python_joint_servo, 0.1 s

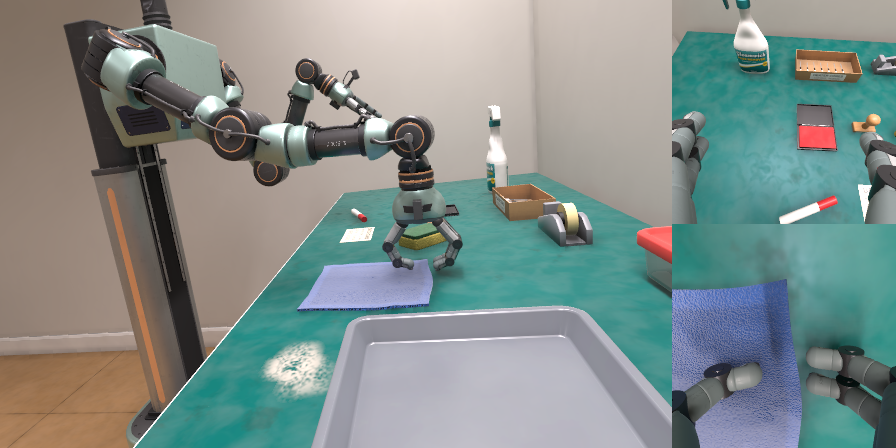R joints 51 10 37 6 -89 -5, 647 -337 11, 0 0 -100, 100 -4 0, 33, tips 0 -25 129, 12 24 131, -12 24 131. L joints 19 0 136 0 -107 90, 542 238 282, 74 0 -67, 0 -100 0, 126, tips 0 75 145, 12 -74 147, -12 -74 147. Torso joints 632. Camera 647 -1089 282, -19 96 -22, 98 16 -13
right.servo_j([0.887, 0.171, 0.650, 0.112, -1.546, -0.091])
right.gripper.move(0.033)
right.move_thumb(0.000, -0.025, 0.129)
right.move_index(0.012, 0.024, 0.131)
right.move_middle(-0.012, 0.024, 0.131)
left.servo_j([0.333, -0.001, 2.367, -0.005, -1.864, 1.568])
left.gripper.move(0.126)
left.move_thumb(0.000, 0.075, 0.145)
left.move_index(0.012, -0.074, 0.147)
left.move_middle(-0.012, -0.074, 0.147)
torso.move(0.632)

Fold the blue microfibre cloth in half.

right.servo_j([0.895, 0.169, 0.615, 0.110, -1.519, -0.103])
right.gripper.move(0.032)
right.move_index(0.012, 0.025, 0.131)
right.move_middle(-0.012, 0.025, 0.131)
